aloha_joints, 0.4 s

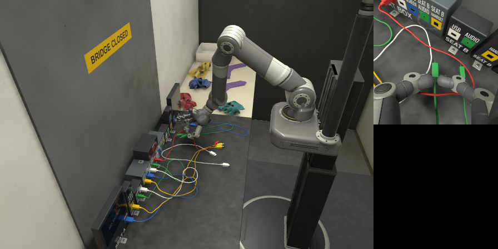R joints -4 49 -24 124 105 58 -85, 606 -39 56, 56 33 -76, 56 -83 5, 5, tips 0 -16 160, 30 126 156, 0 12 162, -30 130 152. Torso joints 869. Camera 225 1206 1047, 24 -78 -58, -96 -27 -3
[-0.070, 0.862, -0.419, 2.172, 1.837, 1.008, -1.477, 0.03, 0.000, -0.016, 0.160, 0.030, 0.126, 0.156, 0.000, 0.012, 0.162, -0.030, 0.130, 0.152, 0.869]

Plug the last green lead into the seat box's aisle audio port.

[-0.234, 0.680, -0.463, 2.186, 1.601, 0.624, -0.832, 0.00, 0.000, 0.007, 0.143, 0.030, 0.126, 0.156, 0.000, -0.022, 0.134, -0.030, 0.126, 0.155, 0.869]
